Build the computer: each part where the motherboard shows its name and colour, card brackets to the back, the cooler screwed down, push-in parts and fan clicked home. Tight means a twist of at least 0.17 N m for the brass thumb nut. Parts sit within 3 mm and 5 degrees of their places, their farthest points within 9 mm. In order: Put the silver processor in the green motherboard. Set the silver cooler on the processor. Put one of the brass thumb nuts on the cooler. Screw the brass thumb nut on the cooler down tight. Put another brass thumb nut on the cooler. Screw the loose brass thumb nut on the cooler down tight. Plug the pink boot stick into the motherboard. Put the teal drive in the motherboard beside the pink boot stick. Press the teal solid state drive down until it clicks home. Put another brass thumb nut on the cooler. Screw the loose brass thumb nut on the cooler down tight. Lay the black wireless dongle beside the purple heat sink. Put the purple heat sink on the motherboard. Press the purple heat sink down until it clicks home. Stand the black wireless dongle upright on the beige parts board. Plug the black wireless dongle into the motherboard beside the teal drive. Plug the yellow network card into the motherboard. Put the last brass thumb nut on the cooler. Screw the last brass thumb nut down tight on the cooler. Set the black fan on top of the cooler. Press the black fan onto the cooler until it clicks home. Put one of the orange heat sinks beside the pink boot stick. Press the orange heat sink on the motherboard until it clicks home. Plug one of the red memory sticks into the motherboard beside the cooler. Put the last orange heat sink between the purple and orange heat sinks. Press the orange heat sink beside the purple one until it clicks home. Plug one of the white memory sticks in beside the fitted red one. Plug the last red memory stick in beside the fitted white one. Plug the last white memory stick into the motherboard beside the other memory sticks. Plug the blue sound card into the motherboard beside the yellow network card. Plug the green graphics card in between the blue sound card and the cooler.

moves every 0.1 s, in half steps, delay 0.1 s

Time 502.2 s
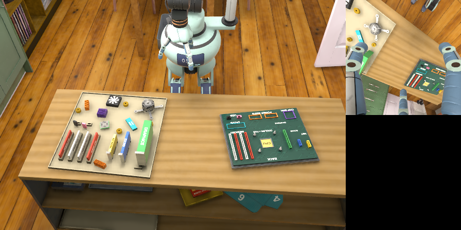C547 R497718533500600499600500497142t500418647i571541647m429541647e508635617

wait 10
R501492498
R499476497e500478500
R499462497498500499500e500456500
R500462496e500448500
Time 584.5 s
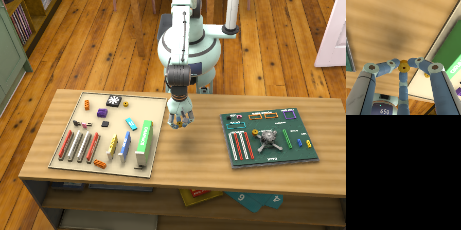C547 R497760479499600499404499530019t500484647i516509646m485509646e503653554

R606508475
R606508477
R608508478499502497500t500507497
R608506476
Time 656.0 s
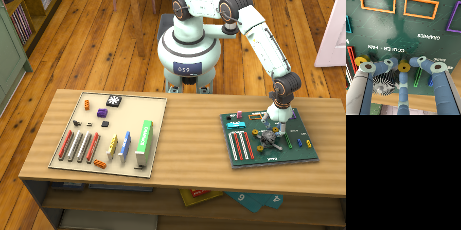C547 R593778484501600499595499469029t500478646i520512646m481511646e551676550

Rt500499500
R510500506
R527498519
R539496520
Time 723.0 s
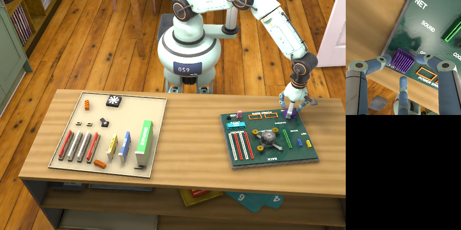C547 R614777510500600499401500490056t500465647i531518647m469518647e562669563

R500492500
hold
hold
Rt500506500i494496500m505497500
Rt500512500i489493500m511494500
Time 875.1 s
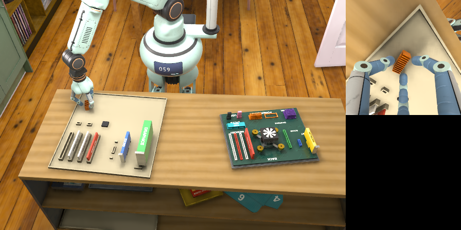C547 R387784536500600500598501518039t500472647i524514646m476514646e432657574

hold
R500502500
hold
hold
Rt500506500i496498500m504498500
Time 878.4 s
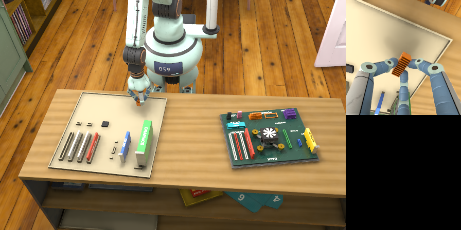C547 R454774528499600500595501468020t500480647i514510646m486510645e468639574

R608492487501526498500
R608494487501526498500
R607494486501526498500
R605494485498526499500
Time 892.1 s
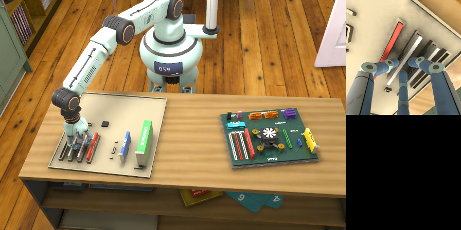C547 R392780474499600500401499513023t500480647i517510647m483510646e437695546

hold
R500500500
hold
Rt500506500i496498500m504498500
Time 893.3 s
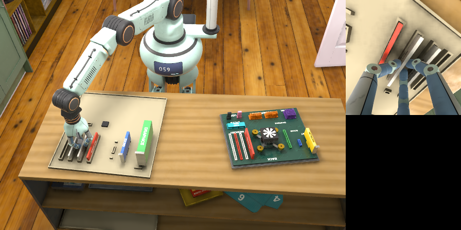C547 R393781475499600500401499513011t500486647i510507648m488508647e437695546

Rt500509496i488492493m510494495
Rt500526484i470481473m529482477
Rt500538470i459475450m541476456
R500498500t500541464i460474444m539476452
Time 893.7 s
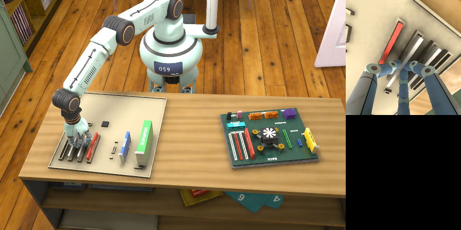C547 R393781475499600500401499513002t500488646i504505646m493505644e437695546

R500490500t500540465i461474446m538476452
R500478500t500539467i460474445
R500456500
R502438501
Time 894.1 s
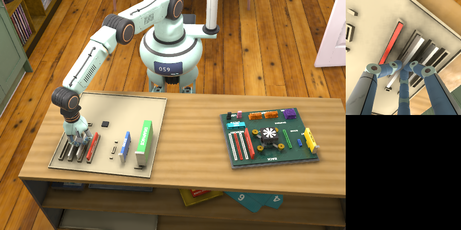C547 R393778475499600500401499513001t500489645i504505645m494506643e437694547

R511416500
R526408500
R546416499500498500500
R563432499500496500500
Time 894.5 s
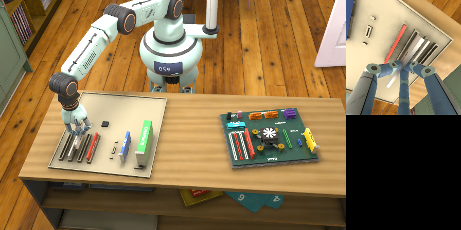C547 R397760474498600499401499513001t500489645i504505645m494506643e440684549

R580456499
R595474499501496498500
R604492498501496498500
R606502499500496500500
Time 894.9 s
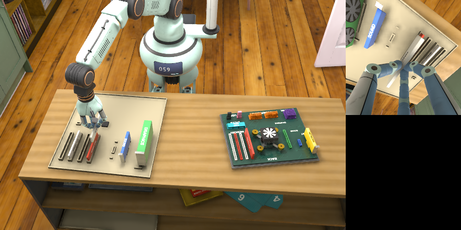C547 R415751474499600499401499510001t500489645i504505645m494506643e450670551

R608506500500496500500
R606506499501496498500
R608506498501496498500
R608506498501496498500
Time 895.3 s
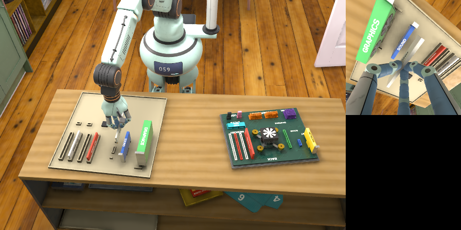C547 R438753473499600499400499507001t500489645i504505645m494506643e461661552

R608506500501496498500
R608508498500496500500
R608508498500496500500
R604506498501496498500
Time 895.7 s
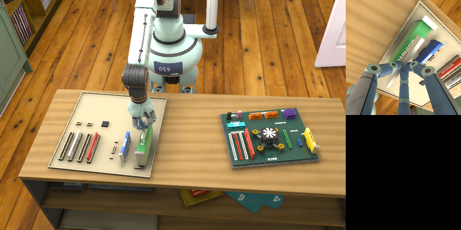C547 R462754473499600499400499504001t500489645i504505645m494506643e472658552

R606506499501496498500
R607506497499496497500
R608506498498496499500
R604506498500496500500
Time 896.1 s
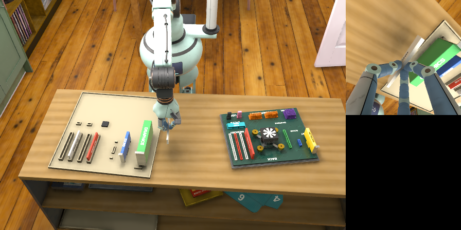C547 R485756472500600499400500501001t500489645i504505645m494506643e483657552

R604508498501496498500
R608508498501496498500
R607506497500496500500
R608506498500496500500
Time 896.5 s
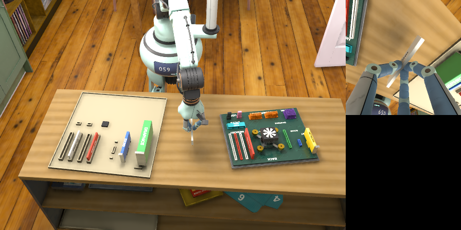C547 R509757471500600499400500498001t500489645i504505645m494506643e494660551

R604508498499496497500
R607508497499496497500
R605508496501496498500
R604512498500496500500
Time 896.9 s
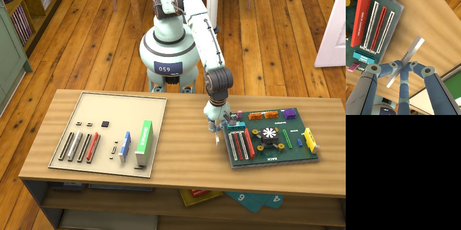C547 R532759471500600499400500495001t500489645i504505645m494506643e505666549

R604520498498496499500
R596530497499496497500
R574542497
R548548498500498500500
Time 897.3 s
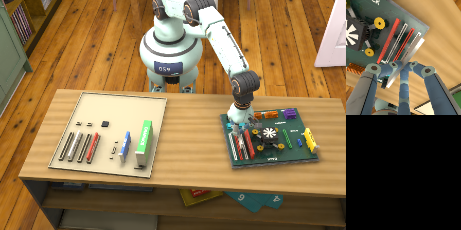C547 R554764470501600499400500492001t500489645i504505645m494506643e517677547

R524538499
R508526501
R500512500
hold
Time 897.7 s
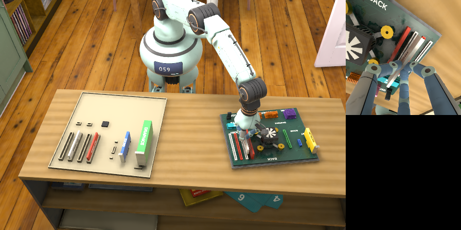C547 R558771470500600499400500491001t500489645i504505645m494506643e521685545

R500500500
R500500500
hold
R501508498
R501516496500498500500
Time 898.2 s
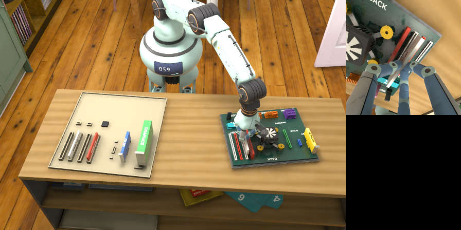C547 R558772470500600499400500491001t500489645i504505645m494506643e521685545

R501518496
R501518498499498502500
R500516500499498502500
R500516500
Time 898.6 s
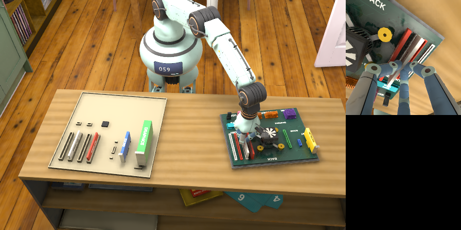C547 R559776469500600499401499490001t500489645i504505645m494506643e522688545

R500520500t500538467
R501528498
R503536499
R503542499
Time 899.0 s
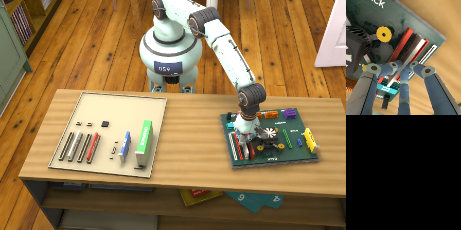C547 R558777469500600498401500489001t500490644i503506645m494506643e522689544

R501546498
R500546500
R502548501m537475453
R502544501t500536469
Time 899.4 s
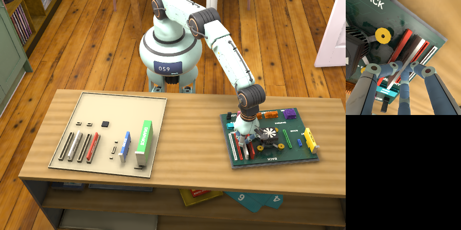C547 R558779469500600497401500489001t500491643i503507645m495507643e522690544

R500534500
R500522500t500536470
R500510500
R500500500
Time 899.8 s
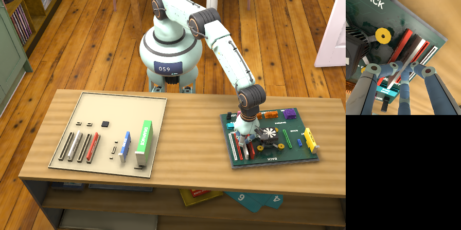C547 R559778469500600498401500489001t500491643i503507645m495507643e522690544

R500498500t500536469
hold
hold
R497498501t500521487i475483477m523484480
R497494501t500501500i499500500m501500500
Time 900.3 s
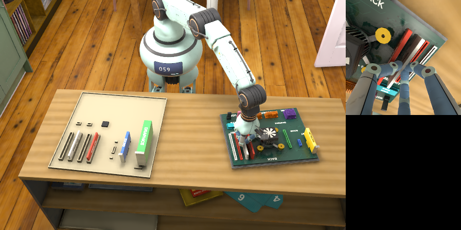C547 R558778469499600499401499489001t500490644i503506645m495507643e522689544

R497488501t500499500i501501500m500501500
R498482499
R498474499m501499499
R496470500
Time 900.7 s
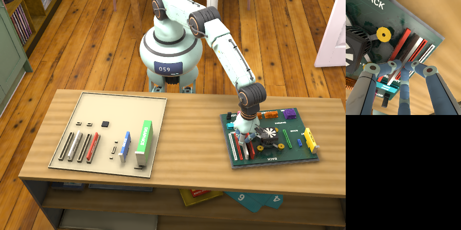C547 R558775469500600498401499490005t500488645i506508646m493508644e522688544

R482460502i504501500m499499501
R465452501t500498501i505501500m497500502
R439454502500502500500t500497502i505500500m496500502
R415464503502504501500i504500501m496500502
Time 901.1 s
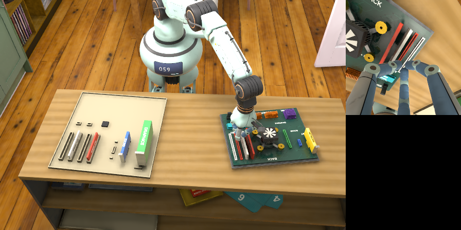C547 R553766469500600498401499490008t500488645i510508646m491507645e519681546

R400478503502504501500t500498501
R394488501500504500500m498501501
R392494502500506500500i501500500
R392496502502506501500
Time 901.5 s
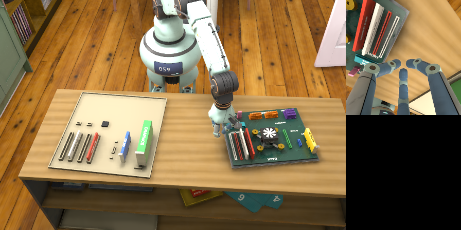C547 R531762470500600498400500493012t500486646i512508647m488507646e508669548

R392498502502504501500m499500500
R394498501500504500500
R394498501500506500500
R389496503
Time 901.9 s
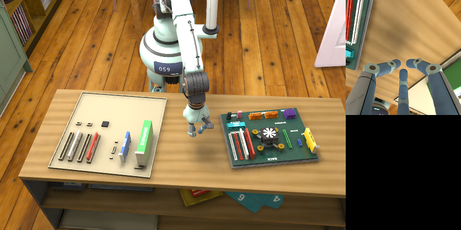C547 R507761470500600499400500497013t500485646i513508647m487507647e496663549

R392498502499504502500
R394496501499506502500
R392498502502506501500
R390498502502504501500
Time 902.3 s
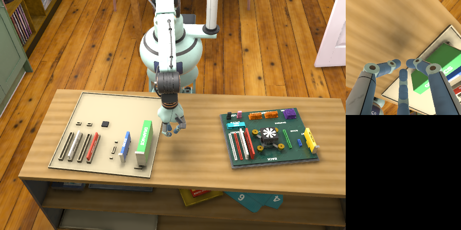C547 R484760471500600499400500501013t500485646i513508647m487507647e485660550

R392498500500504500500
R392498502500504500500
R392498502500506500500
R392498500
